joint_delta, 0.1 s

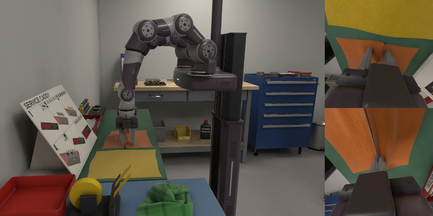R joints -38 64 21 71 0 25 -49, 414 90 14, 0 0 -100, 100 -4 0, 3. L joints 14 47 41 81 -2 11 74, 411 276 16, -1 0 -100, 100 -7 -1, 40. Torso joints 846. Base. Camera 390 1393 431, -12 -97 -22, -99 12 1

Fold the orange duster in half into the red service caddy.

R501505501498504498497497 L502494504507500493498500 B500500500
